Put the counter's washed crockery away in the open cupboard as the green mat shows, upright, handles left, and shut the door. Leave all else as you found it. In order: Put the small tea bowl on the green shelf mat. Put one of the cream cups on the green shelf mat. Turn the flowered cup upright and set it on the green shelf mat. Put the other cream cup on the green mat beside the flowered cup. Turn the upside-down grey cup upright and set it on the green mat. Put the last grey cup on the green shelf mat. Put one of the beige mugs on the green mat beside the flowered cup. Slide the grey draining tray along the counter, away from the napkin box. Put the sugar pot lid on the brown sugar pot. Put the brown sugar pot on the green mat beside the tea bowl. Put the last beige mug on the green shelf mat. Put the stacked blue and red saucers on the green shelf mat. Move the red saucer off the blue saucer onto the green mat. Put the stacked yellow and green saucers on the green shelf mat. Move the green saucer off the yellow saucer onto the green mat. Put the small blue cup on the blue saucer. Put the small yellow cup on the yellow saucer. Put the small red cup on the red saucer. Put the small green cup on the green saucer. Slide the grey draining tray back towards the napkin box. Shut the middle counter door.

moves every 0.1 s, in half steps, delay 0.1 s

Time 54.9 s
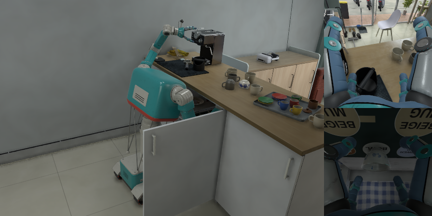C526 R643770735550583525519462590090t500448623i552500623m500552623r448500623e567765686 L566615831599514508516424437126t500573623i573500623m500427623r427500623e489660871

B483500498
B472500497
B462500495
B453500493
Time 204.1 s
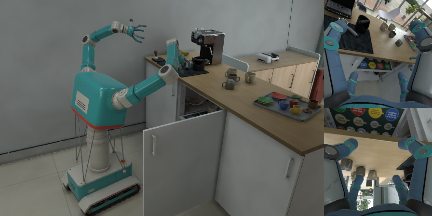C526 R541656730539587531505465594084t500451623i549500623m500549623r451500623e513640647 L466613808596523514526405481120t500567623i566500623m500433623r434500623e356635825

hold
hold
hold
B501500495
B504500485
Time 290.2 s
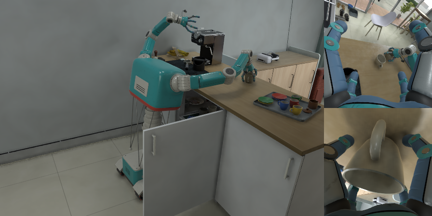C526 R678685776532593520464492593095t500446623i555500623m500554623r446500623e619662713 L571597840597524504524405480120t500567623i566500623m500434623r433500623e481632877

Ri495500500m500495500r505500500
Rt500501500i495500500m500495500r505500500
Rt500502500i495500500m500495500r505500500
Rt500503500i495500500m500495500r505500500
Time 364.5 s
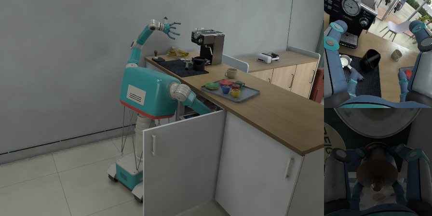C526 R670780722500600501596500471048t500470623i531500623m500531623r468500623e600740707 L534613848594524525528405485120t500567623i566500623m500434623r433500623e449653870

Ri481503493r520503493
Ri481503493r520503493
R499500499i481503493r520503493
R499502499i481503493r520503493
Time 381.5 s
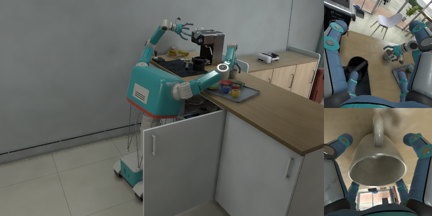C526 R648682799516597516534479592102t500443623i558500623m500558623r442500623e612661730 L560613843596524511526405481120t500567623i566500623m500434623r433500623e479652877

R499508499
R497500500
hold
hold
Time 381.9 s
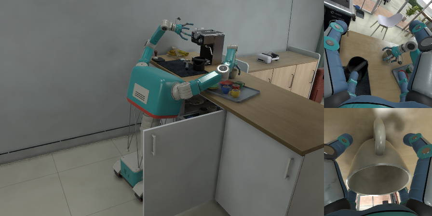C526 R648685799515598515534481592102t500443623i558500623m500558623r442500623e613662731 L560613843596524511526405481120t500567623i566500623m500434623r433500623e479652877

Rt500506500i496500500m500496500r504500500
Rt500507500i495500500m500495500r505500500
Rt500506500
Rt500502500i495500500m500495500r505500500
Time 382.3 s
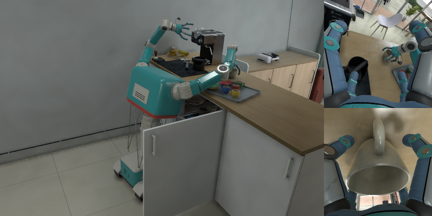C526 R648685799515598515534481592095t500447623i555500623m500555623r445500623e612662731 L560613843596524511526405481120t500567623i566500623m500434623r433500623e479652877

Ri495500500m500495500r505500500
R500496497i495500500m500495500r505500500
Rt500502500i495500500m500495500r505500500
Rt500503500i495500500m500495500r505500500
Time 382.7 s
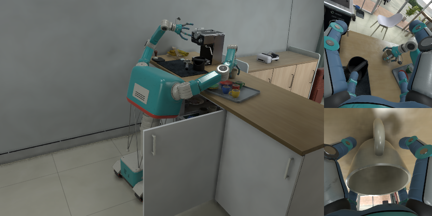C526 R648685799515598515534480592088t500449623i550500623m500550623r450500623e612662731 L560613843596524511526405481120t500567623i566500623m500434623r433500623e479652877

Rt500504500i495500500m500495500r505500500
Rt500503500i495500500m500495500r505500500
Rt500503500i495500500m500495500r505500500
Rt500504500i495500500m500499500r505500500
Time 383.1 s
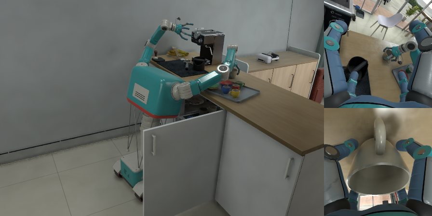C526 R648685799515598515534480592079t500452623i545500623m500545623r455500623e613662730 L560613843596524511526405481120t500567623i566500623m500434623r433500623e479652877

Rt500505500i499500500m500501500r500500499
Rt500505500i501500500m500501500r499500500
Rt500505500
Rt500503500i494500500m500495500r506500500
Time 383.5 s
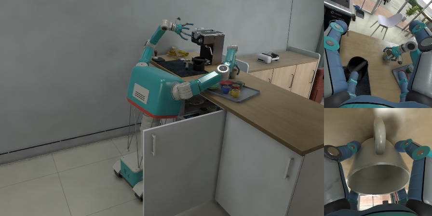C526 R648685799515598515534481592075t500457623i543500623m500545623r455500623e613662730 L560613843596524511526405481120t500567623i566500623m500434623r433500623e479652877

Rt500508499i486500498m500485498r515500498
Rt500513497i478500495m500476495r522500495
Rt500514497i478500495m500476495r522500495
Ri479500495m500478495
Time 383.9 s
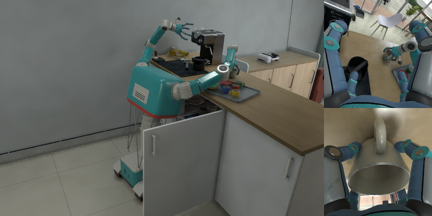C526 R648685799515598515534481592071t500458623i541500623m500543623r458500623e613662730 L560613843596524511526405481120t500567623i566500623m500434623r433500623e479652877

hold
hold
hold
hold
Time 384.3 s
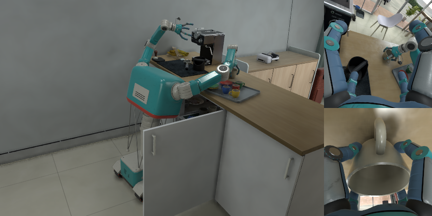C526 R648685799515598515534481592071t500459623i541500623m500543623r458500623e613662730 L560613843596524511526405481120t500567623i566500623m500434623r433500623e479652877

hold
R496496499
hold
hold
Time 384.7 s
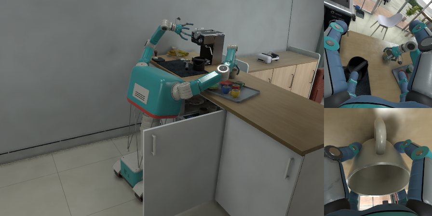C526 R647685799515598515534480592071t500459623i541500623m500543623r458500623e613662730 L560613843596524511526405481120t500567623i566500623m500434623r433500623e479652877

hold
R499486499
R499476499501500499500
R499464499507500493500
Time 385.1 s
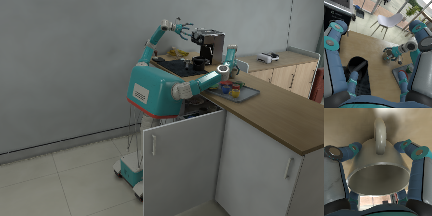C526 R648685799515598515534481592071t500459623i541500623m500543623r458500623e612662731 L560613843596524511526405481120t500567623i566500623m500434623r433500623e479652877

R497454497511500488500
R491444492515500484500
R486440486519500480500e516480449
R480444478521500481500
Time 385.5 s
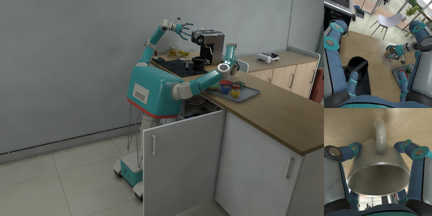C526 R647676799522595522532471590071t500459623i541500623m500543623r458500623e613659727 L560613843596524511526405481120t500567623i566500623m500434623r433500623e479652877

R473450471520500483500
R470460471515500484500
R473472474511500488500
R483484483
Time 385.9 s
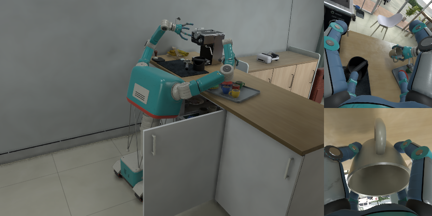C526 R642665793536586536526454585071t500459623i541500623m500543623r458500623e617657712 L560613843596524511526405481120t500567623i566500623m500434623r433500623e479652877

R496492493501500499500
R499496499
Ri479501495r520501496
hold
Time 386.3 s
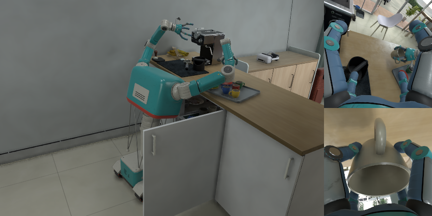C526 R640664792537585537526452584071t500459623i541500623m500543623r458500623e617657711 L560613843596524511526405481120t500567623i566500623m500434623r433500623e479652877

B495500501
B487500504
Ri479501495r520501496 B478500505
Ri479501495r520501496 B470500507
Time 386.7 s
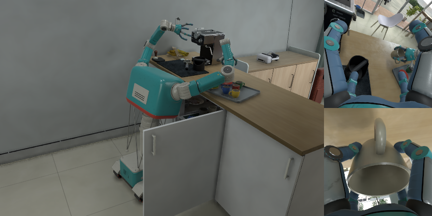C526 R638664792536585537525452584071t500459623i541500623m500543623r458500623e616657710 L558613842596524512526405482120t500567623i566500623m500434623r433500623e476652875

Ri479501495r520501496 B462501509
Ri479501495r520501496 B454501512
Ri479501495r520501496 B447501516
Ri479501495r520501496 B440501519
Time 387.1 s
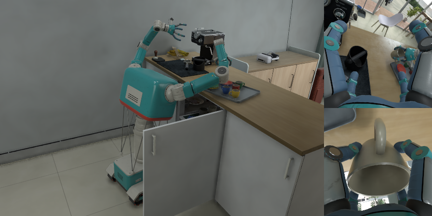C526 R622664784535585538523452585071t500459623i541500623m500543623r458500623e599657700 L540613832596524514527405482120t500567623i566500623m500434623r433500623e454652861

Ri479501495r520501496 B436501521
R497496500i479501495r520502496 B433501524
Ri479502495r520502496 B430501526
Ri479502495r520502496 L496496499 B429501528
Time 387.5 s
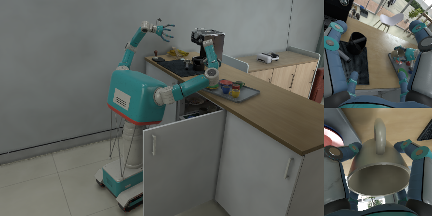C526 R598664772534585540520452586071t500459623i541500623m500543623r458500623e578657687 L515613817595524518527405483120t500567623i566500623m500434623r433500623e427652842

Ri479502495r520502496 B431500530
Ri479502495r520502496 B431500533
Ri479502495r520502496 B435500531
Ri479502495r520502496 B439500532
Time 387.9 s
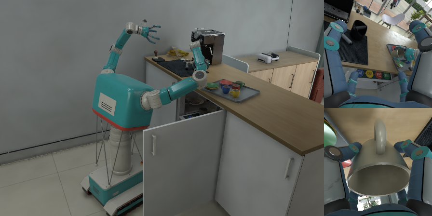C526 R576664760533585541516452586071t500459623i541500623m500543623r458500623e562657677 L490613802595524522528405484120t500567623i566500623m500434623r433500623e406652826

Ri479502495r520502496 B444500532
Ri479502495r520502496 B450500531
Ri479502495r520502496 B457500530
Ri479502495r520502496 B465501528
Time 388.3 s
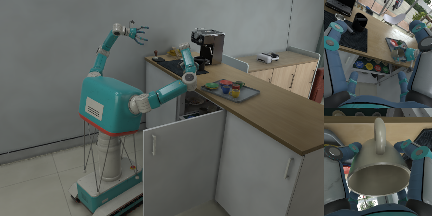C526 R556664748531585542513452587071t500459623i541500623m500543623r458500623e546657665 L469613786594524526528405485120t500567623i566500623m500434623r433500623e383652808

Ri479502495r520502496 B475501525
Ri479502495r520502496 B484501524
Ri479502495r520502496 B492502519
R500496497i479502495r520502496 L501498499
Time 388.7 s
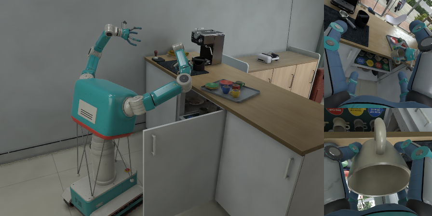C526 R546664745530585543510452587071t500459623i541500623m500543623r458500623e538657660 L457613780593524529529405486120t500567623i566500623m500434623r433500623e371652798

Ri479502495r520502496
Ri479502495r520502496
Ri479502495r520502496
Ri479502495r520502496
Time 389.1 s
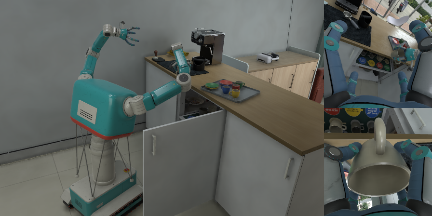C526 R543664747528585544508452588071t500459623i541500623m500543623r458500623e538657663 L455613780592524531529405487120t500567623i566500623m500434623r433500623e368652796

Ri479502495r520502496
Ri479502495r520502496
Ri479502495r520502496
Ri479502495m501478496r520502496
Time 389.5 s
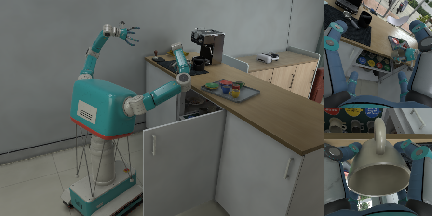C526 R543664747528585544508452588071t500459623i541500623m500543623r458500623e538657663 L455613780592524531529405487120t500567623i566500623m500434623r433500623e368652796

Ri479502495m501478496r520502496 B500500500
R497498500i479502495m501478496r520502496
R494504503i479502495m501478496r520502496
R495516511500498503500i479502495m501478496r520502496e503520508
